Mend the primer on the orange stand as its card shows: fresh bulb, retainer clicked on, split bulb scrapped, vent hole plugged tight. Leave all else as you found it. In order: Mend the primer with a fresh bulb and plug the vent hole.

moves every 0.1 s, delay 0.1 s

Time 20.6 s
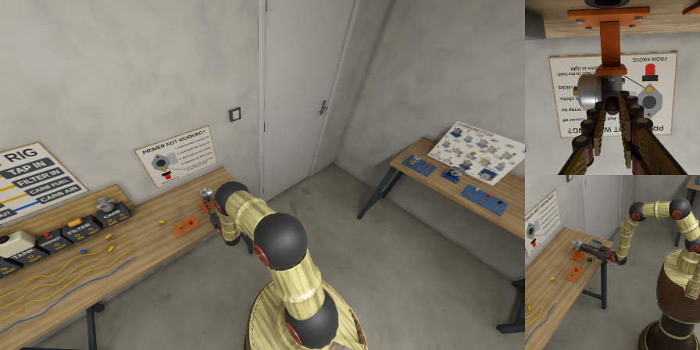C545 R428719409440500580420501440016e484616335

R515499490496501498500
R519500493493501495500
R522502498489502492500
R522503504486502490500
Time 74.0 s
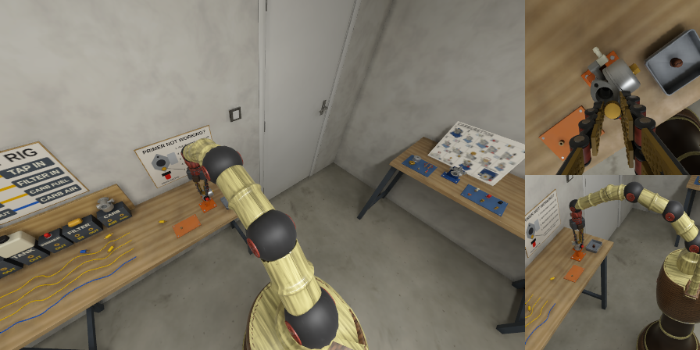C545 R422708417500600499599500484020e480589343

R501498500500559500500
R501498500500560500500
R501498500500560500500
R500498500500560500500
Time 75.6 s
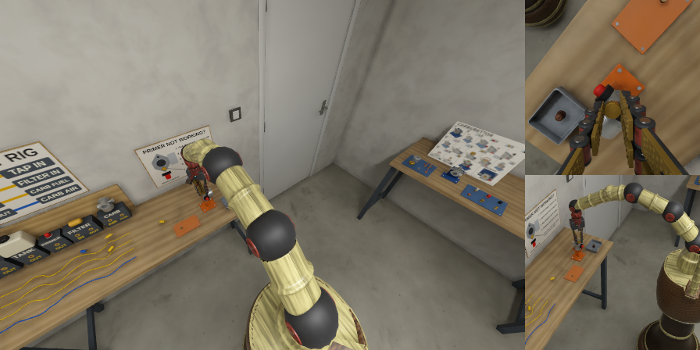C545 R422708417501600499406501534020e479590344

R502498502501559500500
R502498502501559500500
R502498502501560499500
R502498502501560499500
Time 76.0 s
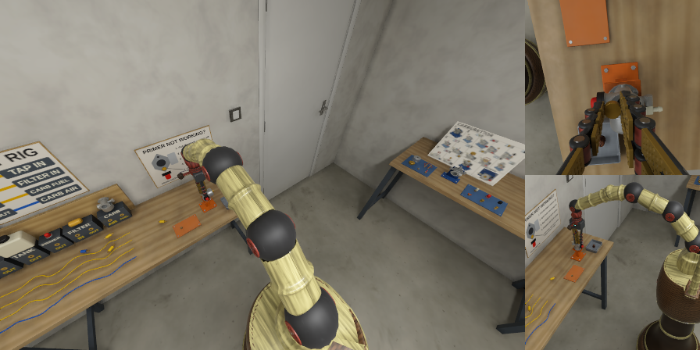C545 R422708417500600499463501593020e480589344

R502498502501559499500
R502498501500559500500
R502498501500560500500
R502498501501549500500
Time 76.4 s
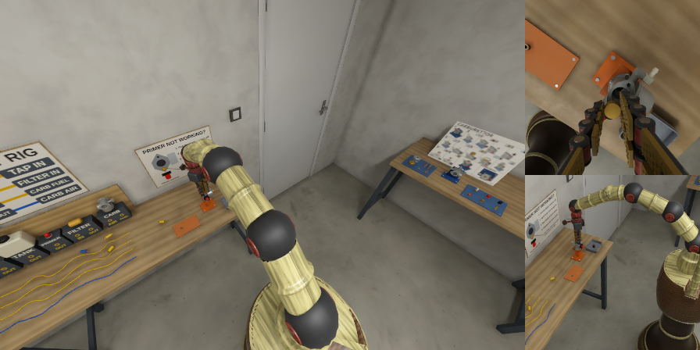C545 R422708417500600499544501590020e480590344

R502498501501527500500
hold
R502498501500501500500
hold
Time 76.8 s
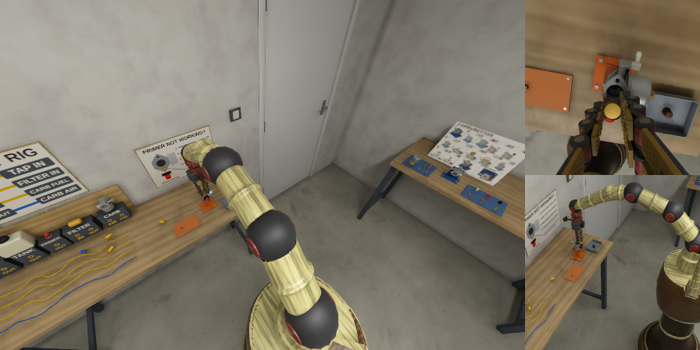C545 R422708417500600499564501577020e480590344

hold
R502498499500500500500
hold
hold
hold
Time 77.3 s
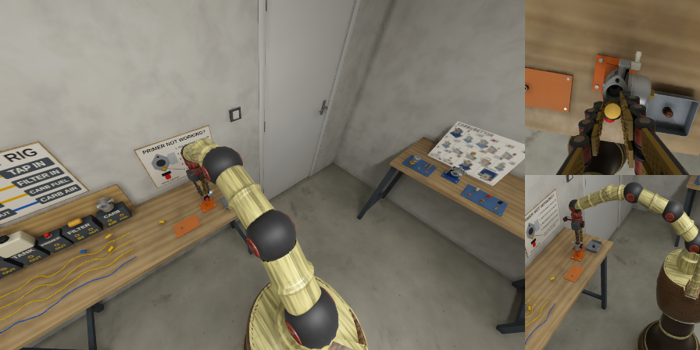C545 R422708417500600499564501577020e480589343

R502498500500500500510
R502498500500500500507
hold
hold
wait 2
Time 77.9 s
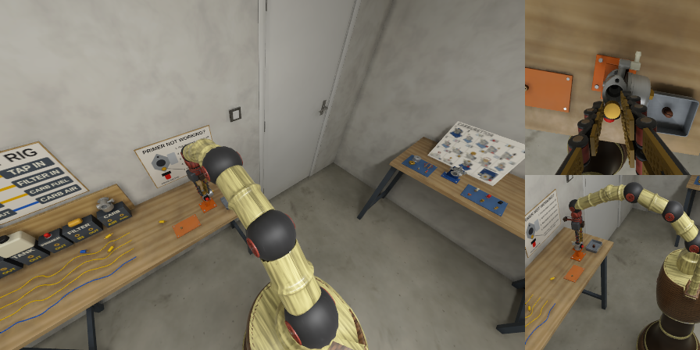C545 R422708417500600499564501577025e480589343

R501498499500499500500
R501498499500483500500
R502498500501460500500
R502498500501445500500
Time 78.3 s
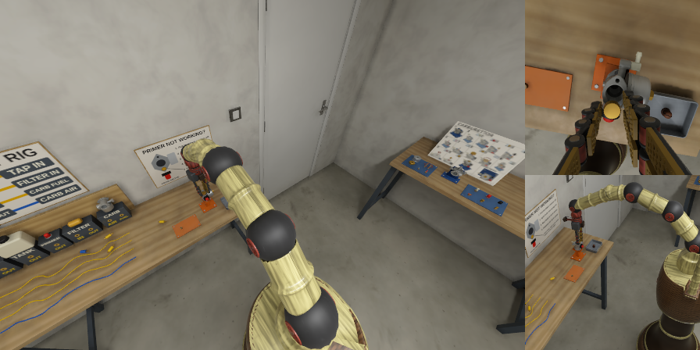C545 R422708417501600499552501585027e479589343

R502498499500441500500
R502498499500441500500
R502499500500441501500
R501498500500440501500
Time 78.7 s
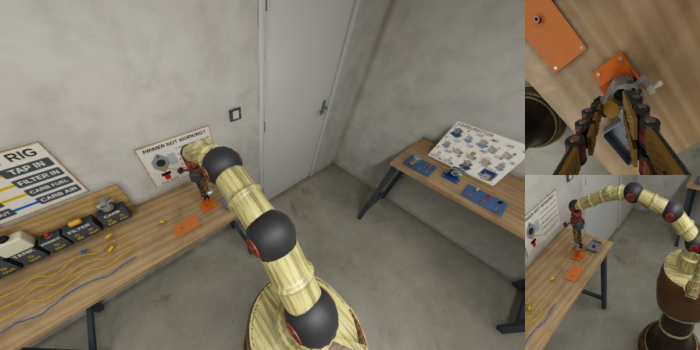C545 R422708417501600500473500596027e480589343

R502498500500440500500
R501498499500441500500
R502498499500441500500
R502498499500441500500
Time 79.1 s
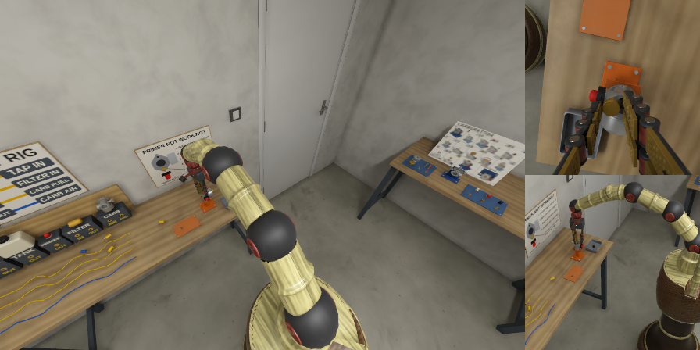C545 R422708417500600500410500544027e480589343

R502498500500440500500
R501498500500440500500
R501498500500441500500
R502498499500441500500
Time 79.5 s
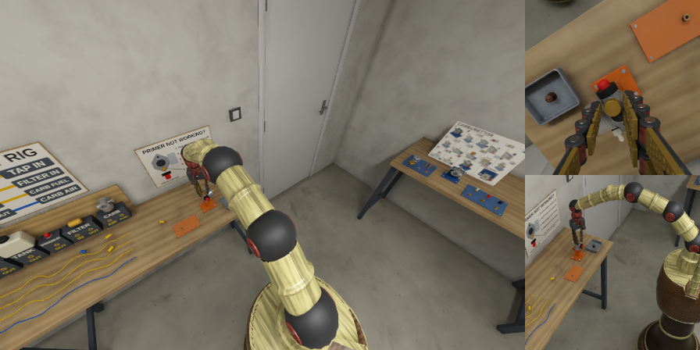C545 R422708417500600500407500463027e480589343

R502499499500441500500
R502499500500441500500
R501498500500441500500
R501498500500440500500
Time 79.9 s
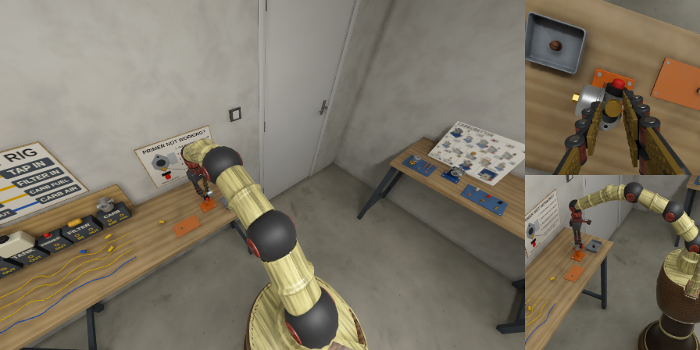C545 R422708417500600500464500407027e480589343

R502498499500440501500
R502498499500440501500
R502498499500441500500
R502498500500441500500
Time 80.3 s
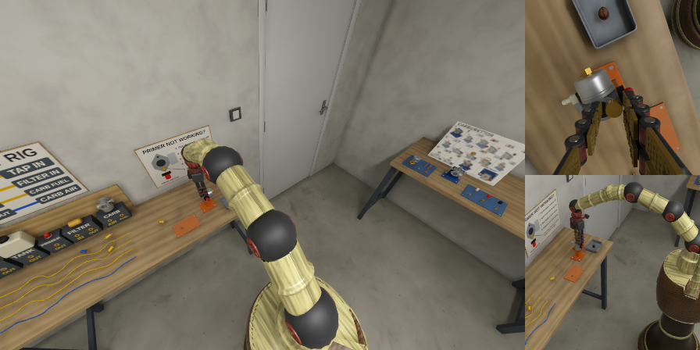C545 R422708417500600499546499411027e480589343

R501499500500441500500
R501498500500441501500
R502498499500440501500
R502498499500440501500
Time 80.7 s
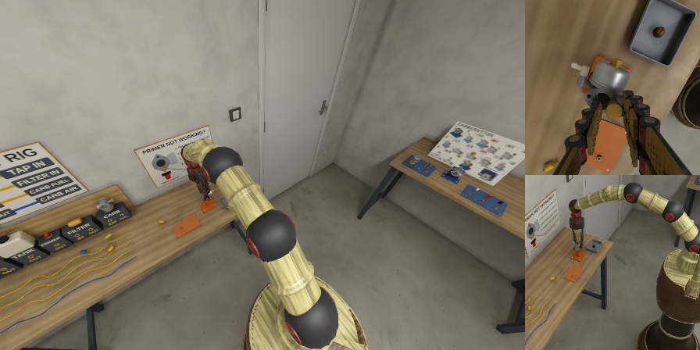C545 R422708417500600499596500473027e480589343

R502498499501441500500
R502498499501457500500
R501498499500480500500
hold
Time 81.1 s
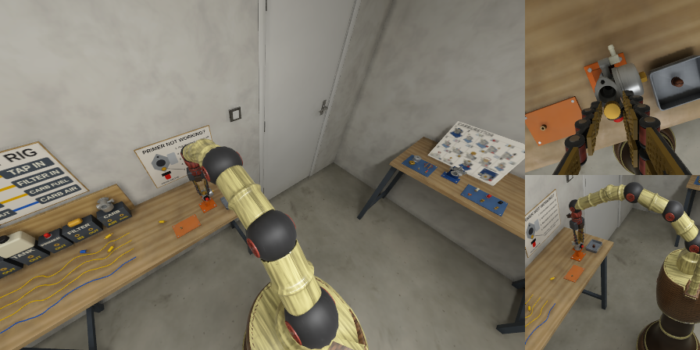C545 R422708417500600500591500541027e480589343

R502498500500500500487
R502498500
hold
hold
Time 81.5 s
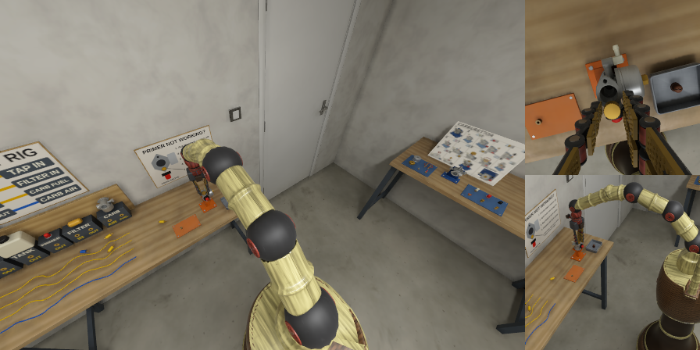C545 R422708417501600499591500542027e480589343

hold
hold
hold
hold
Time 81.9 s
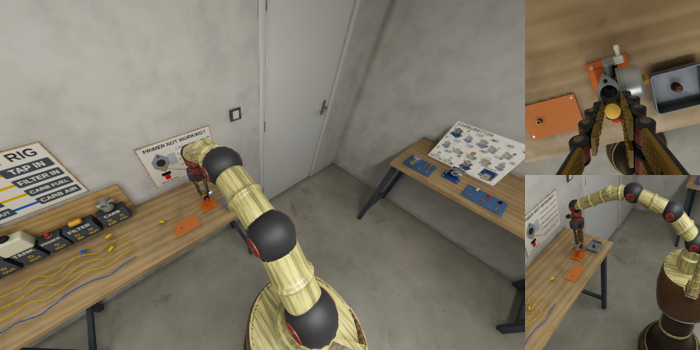C545 R422708417501600499591500542020e480589343

R502498500500501500500
R502498500500517500490
R502498500500539500500
R502498500500554500500
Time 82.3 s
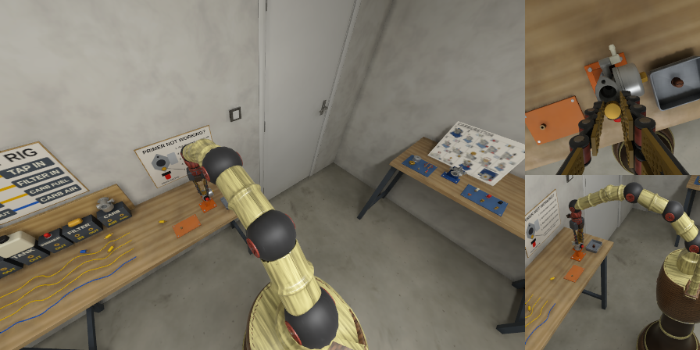C545 R422708417501600499598500519020e480589343

R502498500500559500500
R501498500500559500500
R501498500500559500500
R501498500500559500500
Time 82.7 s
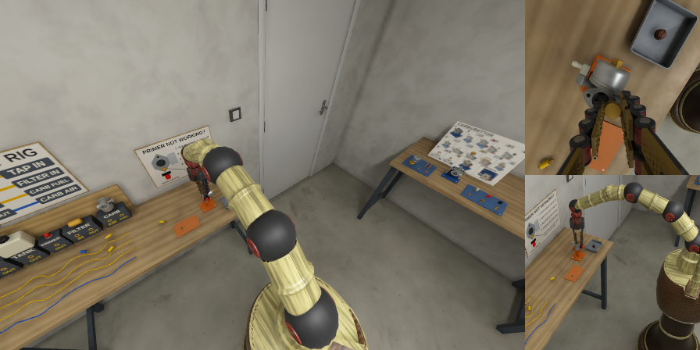C545 R422708417500600499586499449020e479590344

R500498500500559500500
R500498500500549500500
R500498500500534500500
R500498501500523500500
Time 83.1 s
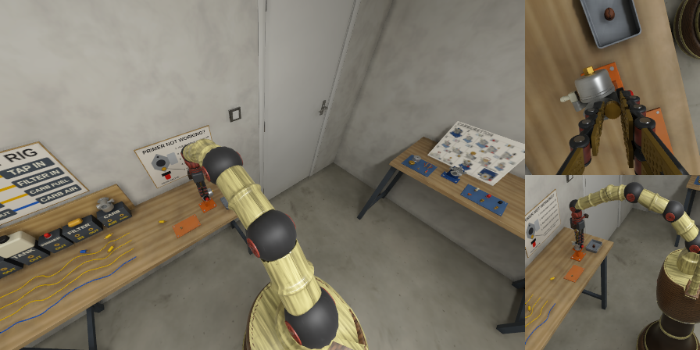C545 R422708417500600499525499403020e479589344

R500498501500520500500
R500498501501520501500
R500498501501520501500
R500498501501530501500
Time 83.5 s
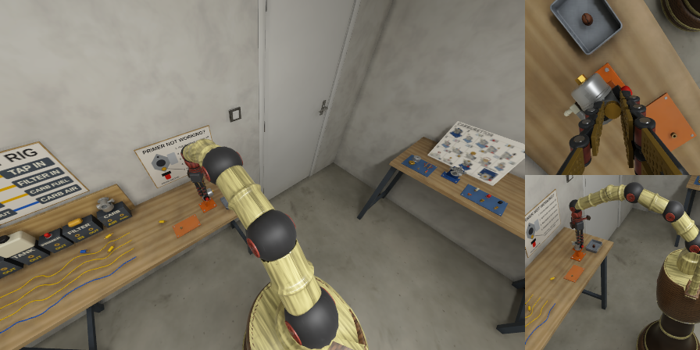C545 R422708417500600499501499400020e479590344

R500498501500545500500
R500498501501556500500
R500498502501559500500
R500498502501549501500
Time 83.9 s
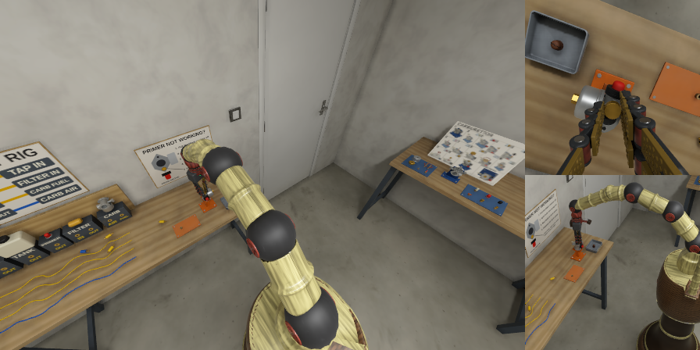C545 R422708417501600499433500426020e479590344

R500498502501533501500
R500498502501523500500
R500498502501520500500
R500498502501520501500
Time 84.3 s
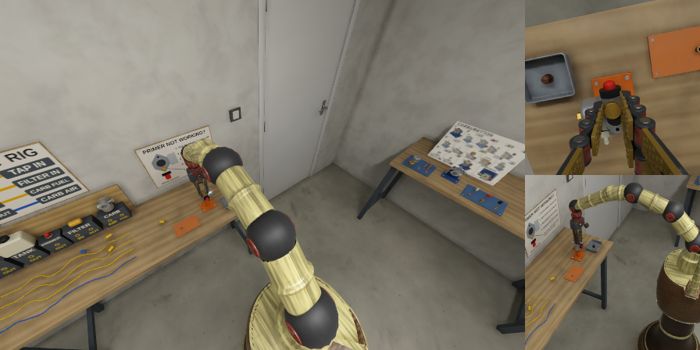C545 R422708417501600498409500458020e479590344

R500498503502520501500
R501498503502530500500
R501498503501545500500
R501498503501556500500
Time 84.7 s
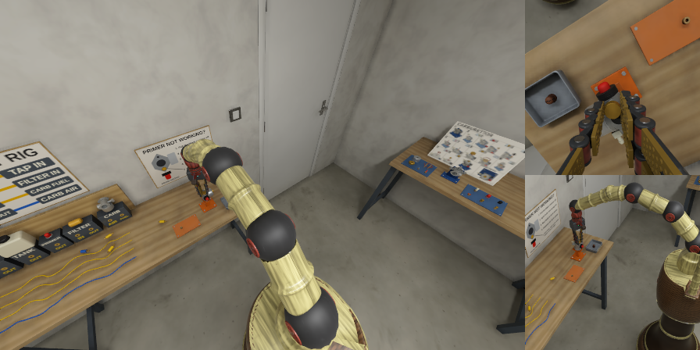C545 R422708417500600499400500500020e479590344

R501498503501559500500
R501498503501559500500
R502498503501559499500
R502498502501560499500
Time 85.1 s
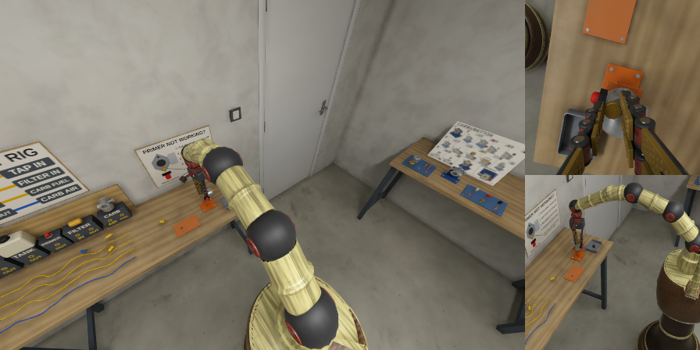C545 R421708417500600499433501574020e479590344

R502498502501560499500
R502498502501560500500
R503498502501559500500
R503498501501559500500
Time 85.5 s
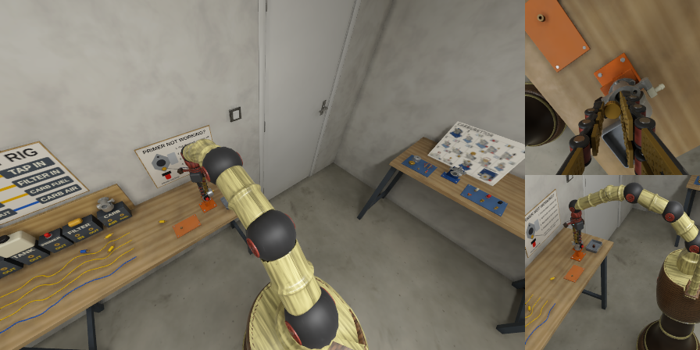C545 R421708417500600499510501599020e480590344

R503498501500559499500
R503498501500543499500
R503498501500520499500
R503498500501505500500
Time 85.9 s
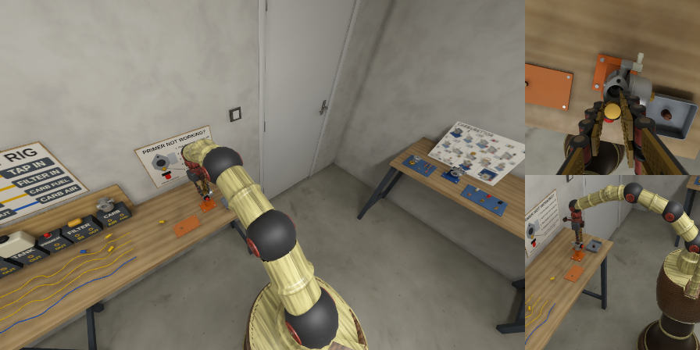C545 R422708417500600498564501577020e480590344

hold
hold
R502498500500499499510
R502498500500499500507
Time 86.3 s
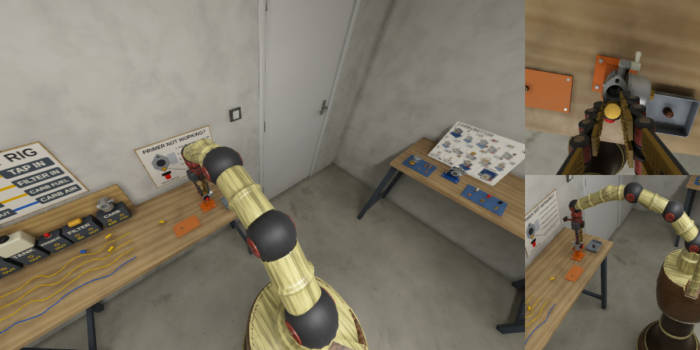C545 R422708417500600499565501576020e480590343

hold
hold
hold
hold
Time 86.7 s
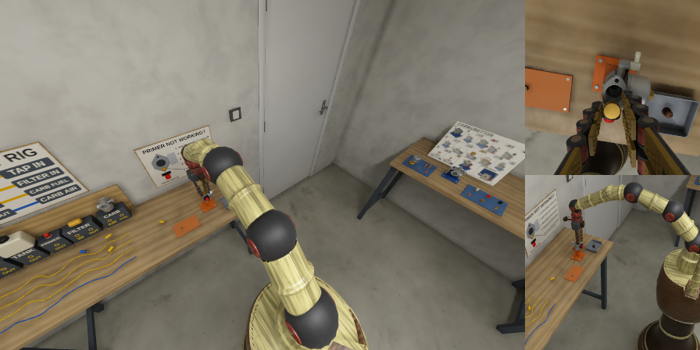C545 R422708417500600499564501577027e480590343

R502498499500493500500
R502498499501473500500
R502498500501454500500
R501498499500444500500
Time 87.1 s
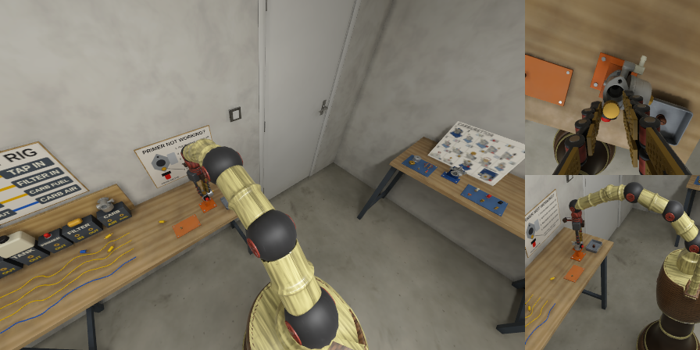C545 R422708417500600500535500594027e480589343

R501499499500443500500
R501499499500442500500
R502498500500442500500
R502497500500442500500
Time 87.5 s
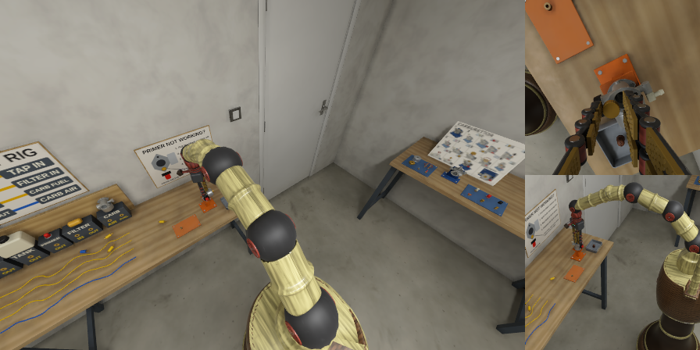C545 R422708417501600500457501590027e479589343

R502498500500443500500
R502499499500443500500
R502499499500443500500
R502498499500442500500
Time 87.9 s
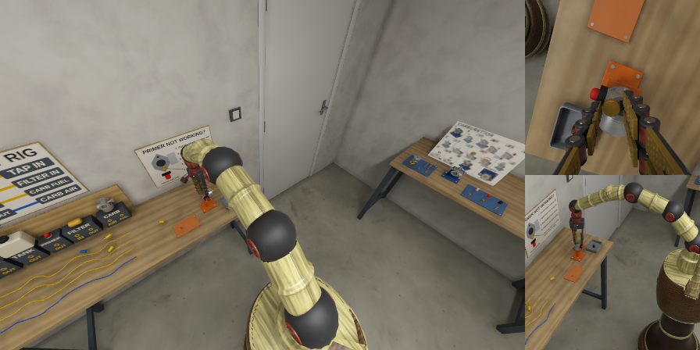C545 R422708417501600500405501531027e480589343

R501498500500442500500
R501498500500443500500
R501498500500443500500
R502498499500443500500
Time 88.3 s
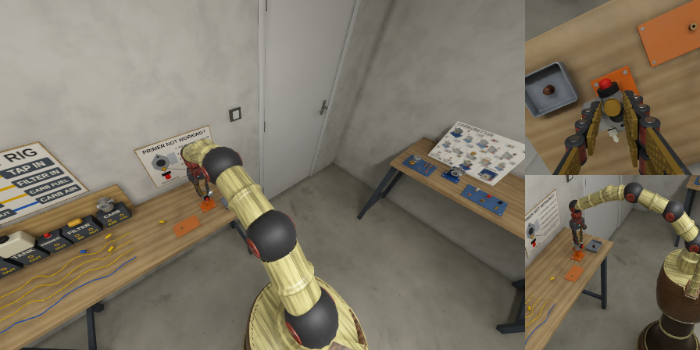C545 R422708417500600500412500453027e480589343

R502498499500442500500
R502498499500442500500
R502498500500443500500
R502498500500443500500
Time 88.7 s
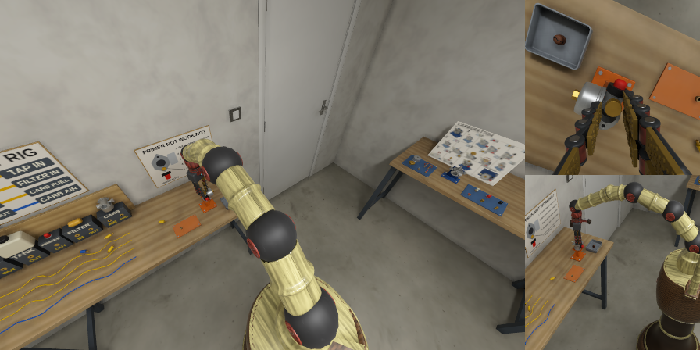C545 R422708417500600500473500404027e480589343

R501498500500443500500
R501498499500442500500
R502499499500442500500
R502499499500443500500
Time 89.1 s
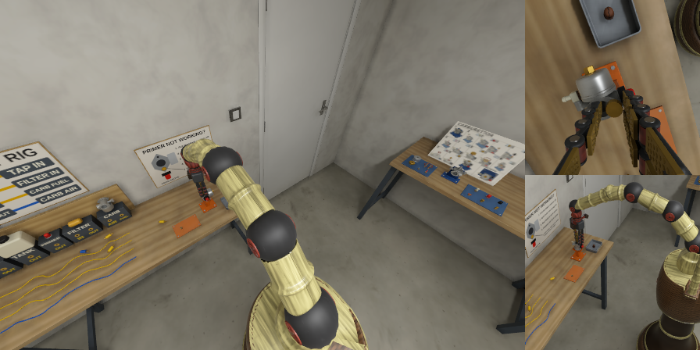C545 R422708417500600500551500414027e480589343

R502498500500443500500
R501498500500443500500
R501498500500449501500
R502498499500469501500
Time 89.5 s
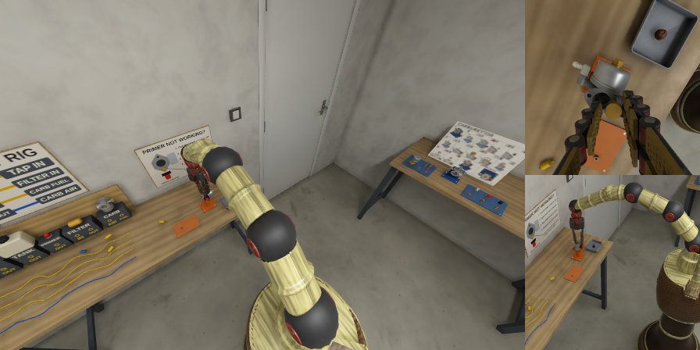C545 R421708417500600499597500474027e480589343

hold
R502498499500499500500
R501499500500500500485
R501499500
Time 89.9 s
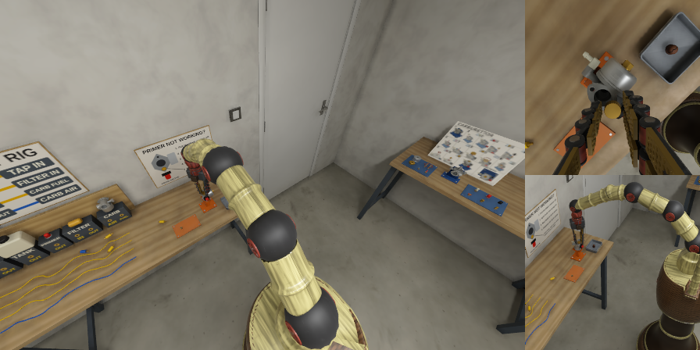C545 R422708417500600499599500484027e480589343

hold
hold
hold
hold
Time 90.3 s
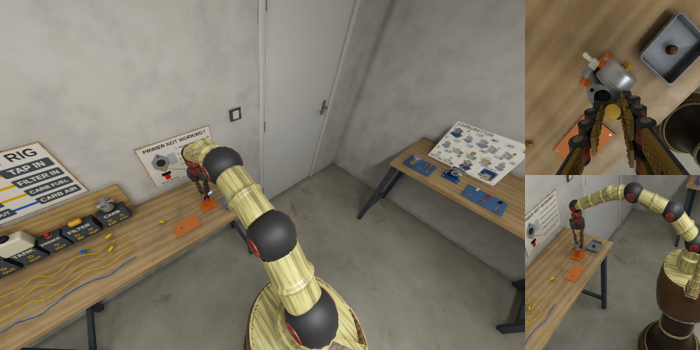C545 R422708417500600499599500484021e480589343

hold
hold
R501497499500507500500
R501497499500526500500
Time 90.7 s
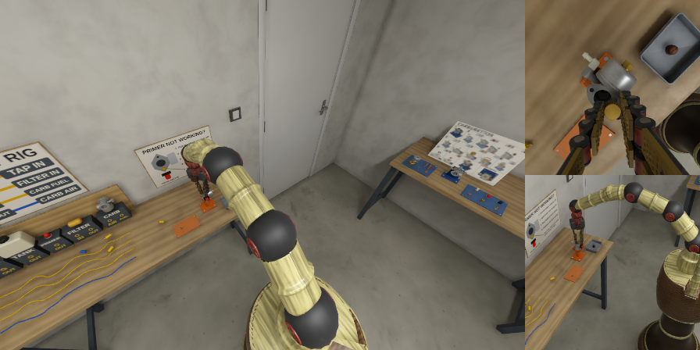C545 R422708417500600499598500481020e480589343

R501497499500545500500
R501497499500555500500
R500497499500557500500
R500497500500557500500
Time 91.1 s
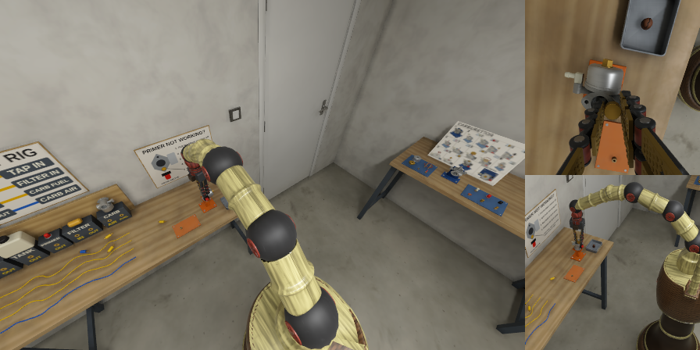C545 R422708417500600500564499423020e479589343

R500497500500557501500
R500497500500557501500
R499497501500557501500
R499497501500557500500
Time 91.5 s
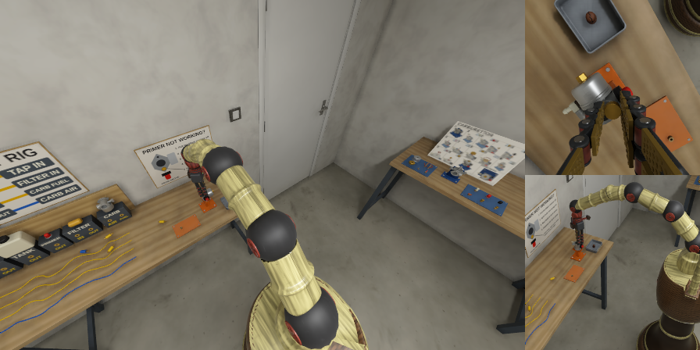C545 R422708417500600499490499400020e479590344

R499497501501557500500
R500497501501557500500
R500497502501557501490
R500497502501557501500
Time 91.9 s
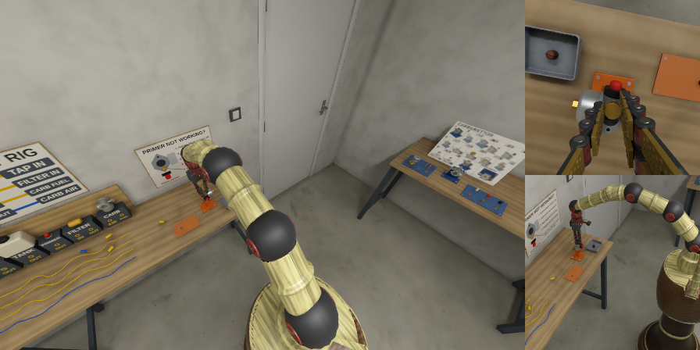C545 R422708417501600499422500437020e479590344

R500497502501557501500
R500497502501557500500
R501497502501557500500
R501497502501557500500
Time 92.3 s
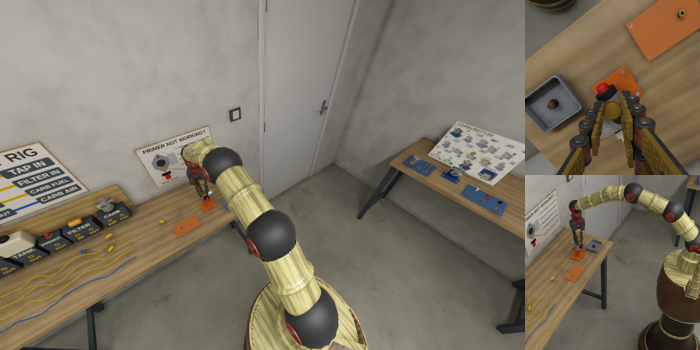C545 R422708417501600499400501501020e479590344

R501497502501557500500
R501497502501557500500
R502497502501557500500
R502497502501557500500
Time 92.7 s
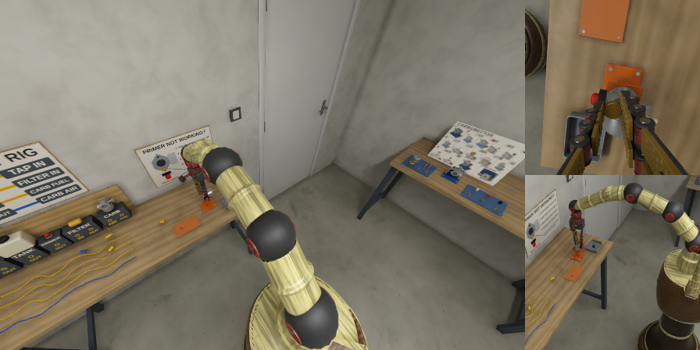C545 R422708417501600498430502572020e479590344

R502497502501556500500
R502497502501556500500
R502497502501555499500
R502497501501551499500
